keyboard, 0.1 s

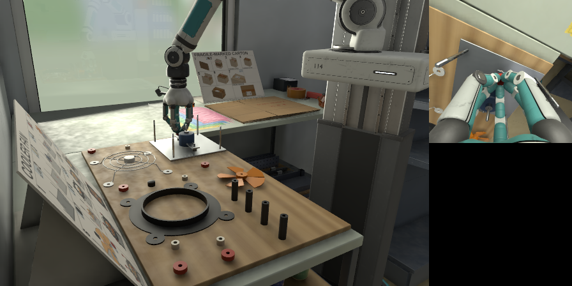R -123 358 1170, 0 100 0, 100 0 -2, 12, tips 0 -14 147, 14 -5 147, 8 11 146, -9 11 147, -14 -5 147. Base. Camera 1243, 0 33 94, 100 -1 0

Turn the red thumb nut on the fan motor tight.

> w1 q11 middle 0 0 1
